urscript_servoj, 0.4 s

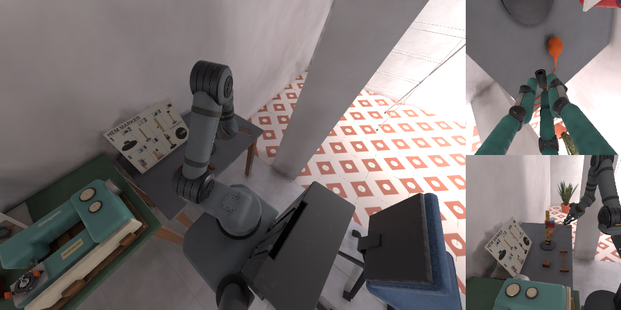R joints -14 86 32 137 -29 -32 51, 425 -333 202, 44 -42 -79, 89 33 32, 18. Torso joints 774. Camera -14 114 877, 37 -43 -82, -76 -65 0
servoj([-0.2519, 1.5007, 0.5522, 2.3917, -0.5072, -0.5661, 0.8850])
rq_move(218)
set_torso([0.774])

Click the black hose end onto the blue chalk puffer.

servoj([-0.8324, 1.8435, 0.5487, 2.3663, 0.1958, -0.8516, 0.5209])
rq_move(238)
set_torso([0.777])
